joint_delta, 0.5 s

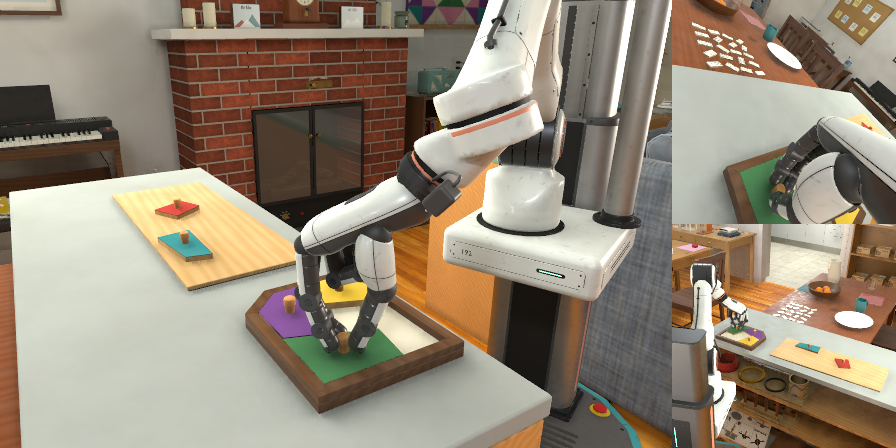R joints -14 27 95 -64 76 89, 668 13 46, 1 -1 -100, 27 -96 1, 5, tips 21 50 177, 33 77 178, 9 77 178, -14 61 80, -31 59 73. Torso joints 401. Camera 1090 338 369, -74 -59 -34, -62 78 -1

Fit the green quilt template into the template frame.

R500497499499505494506t500496500i500503500m500503500r500500499l500500500
